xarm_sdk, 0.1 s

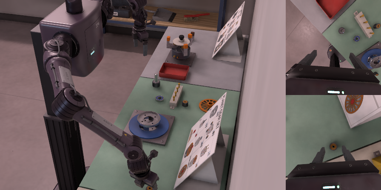R 499 -358 57, 9 33 -94, 96 -26 0, 56. L 205 422 252, 0 0 -100, 71 -71 0, 110. Base. Camera 829 -1369 1289, -26 77 -58, 95 31 -2
right.set_servo_cartesian([499.1, -357.8, 56.7, -179.9, -20.0, 74.6])
right.set_gripper_position(434)
left.set_servo_cartesian([205.0, 421.8, 251.9, -179.9, 0.1, 45.0])
left.set_gripper_position(850)
base.move(0.0, 0.0, 0.0)

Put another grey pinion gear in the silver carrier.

right.set_servo_cartesian([500.5, -355.0, 31.8, -180.0, -20.0, 74.7])
left.set_servo_cartesian([205.5, 421.8, 251.8, -179.9, 0.2, 44.9])
base.move(-0.1, -0.1, 0.0)
